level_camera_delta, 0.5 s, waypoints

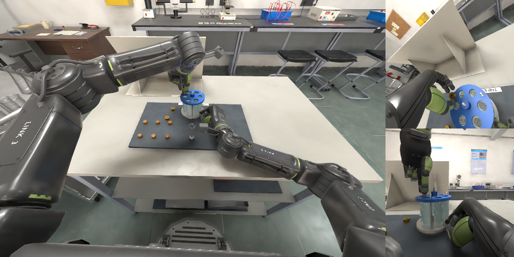R 42 399 450, -52 57 64, 35 -54 77, 0, tips 21 44 81, 17 51 125, 6 43 74, -10 41 66, -22 39 60. L -37 310 504, -3 100 8, 38 8 -92, 21, tips 15 -29 124, 24 -65 125, 6 -65 126, -10 -40 66, -22 -39 60. Base. Head 2 48. Camera 1275, 0 74 67, 100 0 0

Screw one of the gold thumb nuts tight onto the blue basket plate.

R500504502499500500501t500500500i498504500m500500500r500499501l500500501 L501502501500404501491t500501500i499509500m500510500r500500500l500500500
